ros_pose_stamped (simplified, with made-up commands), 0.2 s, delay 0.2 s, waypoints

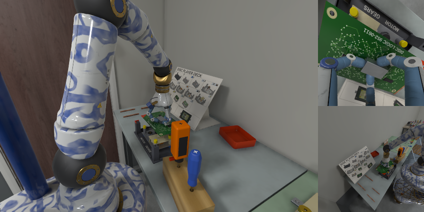R 418 144 89, 0 0 -100, 20 98 0, 28, tips 0 -21 131, 20 10 133, -21 10 133. Base. Camera 38 -328 437, 56 73 -40, 79 -61 0
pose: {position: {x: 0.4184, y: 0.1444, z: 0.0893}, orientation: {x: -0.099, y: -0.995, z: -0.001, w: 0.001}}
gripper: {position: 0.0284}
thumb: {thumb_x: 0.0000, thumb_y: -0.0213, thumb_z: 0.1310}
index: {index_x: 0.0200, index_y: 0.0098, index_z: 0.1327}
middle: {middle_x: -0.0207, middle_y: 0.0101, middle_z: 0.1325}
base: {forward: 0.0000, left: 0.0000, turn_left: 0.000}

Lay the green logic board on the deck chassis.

pose: {position: {x: 0.4014, y: 0.1386, z: 0.0843}, orientation: {x: -0.099, y: -0.995, z: -0.002, w: 0.001}}
gripper: {position: 0.0143}
thumb: {thumb_x: 0.0000, thumb_y: -0.0183, thumb_z: 0.1300}
index: {index_x: 0.0020, index_y: 0.0068, index_z: 0.1217}
middle: {middle_x: -0.0027, middle_y: 0.0057, middle_z: 0.1215}
base: {forward: -0.0002, left: -0.0007, turn_left: 0.000}
